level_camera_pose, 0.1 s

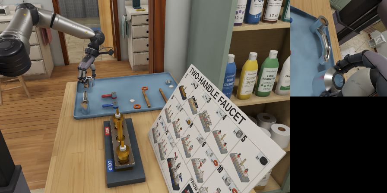R -270 482 985, 0 100 0, -57 0 -82, 41, tips 13 9 104, 20 63 106, 5 63 105, -9 34 51. Base. Camera 1438, -1 50 86, 100 1 0
R432621496500600500443500418041t500500500i500500500m500500500r500500500 B500500500

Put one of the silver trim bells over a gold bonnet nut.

R440615477500600500443500418027t500516498i499492499m500492498r500500499
